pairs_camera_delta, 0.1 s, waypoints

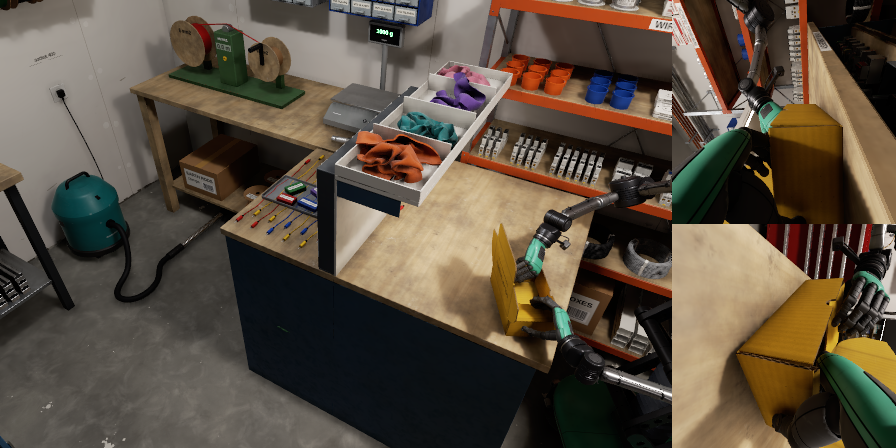R 545 160 1531, -73 44 52, -4 73 -68, 3, tips 12 37 123, 17 55 124, 5 54 122, -13 53 121, -27 57 108. L 551 264 1367, -63 -7 77, -53 77 -36, 63, tips 13 -8 124, 20 -88 125, 4 -85 125, -13 -82 122, -28 -84 109. Base. Camera 1982, 1 -78 -63

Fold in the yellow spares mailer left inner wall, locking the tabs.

R: position x=-1 y=+0 z=+0 rotation rx=+0.0 ry=-0.4 rz=-0.3 grip=-3 thumb thumb_x=+6 thumb_y=+36 thumb_z=-19 index index_x=+3 index_y=-16 index_z=-7 middle middle_x=+0 middle_y=-9 middle_z=-5 ring ring_x=+1 ring_y=-3 ring_z=-1 little little_x=+0 little_y=-1 little_z=+0 | L: position x=-3 y=+3 z=+4 rotation rx=-3.0 ry=-2.5 rz=-3.3 grip=-17 thumb thumb_x=+3 thumb_y=-7 thumb_z=+0 index index_x=+1 index_y=+5 index_z=+0 middle middle_x=+0 middle_y=+2 middle_z=+0 ring ring_x=+0 ring_y=+2 ring_z=+0 little little_x=+0 little_y=+1 little_z=+0 | base forward=+0 left=+0 turn_left=+0.0
